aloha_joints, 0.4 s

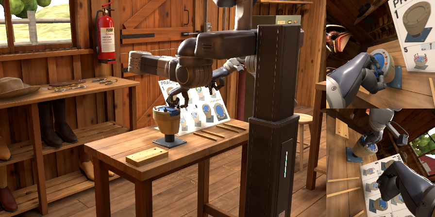R joints 89 46 -61 130 78 -90 -29, 370 -245 1018, 25 0 -97, 63 76 16, 0, tips 21 44 80, 17 48 125, 7 44 74, -10 40 66, -22 39 60. L joints -5 91 -97 97 63 -108 131, 406 -41 964, 0 -1 -100, -85 -52 0, 12, tips 17 -28 107, 17 -66 108, 7 -44 74, -10 -40 66, -22 -39 59. Torso joints 579. Base. Camera -748 1137 1394, 71 -66 -25, -69 -73 -1
[-0.090, 1.595, -1.688, 1.693, 1.099, -1.885, 2.283, 0.12, 0.017, -0.028, 0.107, 0.017, -0.066, 0.108, 0.007, -0.044, 0.074, -0.010, -0.040, 0.066, -0.022, -0.039, 0.059, 1.557, 0.802, -1.068, 2.272, 1.368, -1.563, -0.506, 0.00, 0.021, 0.044, 0.080, 0.017, 0.048, 0.125, 0.007, 0.044, 0.074, -0.010, 0.040, 0.066, -0.022, 0.039, 0.060, 0.579, 0.000, 0.000, 0.000]

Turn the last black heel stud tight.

[-0.214, 1.705, -1.803, 1.495, 1.400, -1.910, 2.600, 0.13, 0.017, -0.028, 0.107, 0.017, -0.065, 0.107, 0.006, -0.043, 0.073, -0.010, -0.040, 0.066, -0.022, -0.040, 0.059, 1.552, 0.813, -1.064, 2.273, 1.375, -1.561, -0.496, 0.00, 0.021, 0.044, 0.080, 0.017, 0.048, 0.125, 0.007, 0.044, 0.074, -0.010, 0.040, 0.066, -0.022, 0.039, 0.059, 0.576, 0.000, 0.000, 0.000]
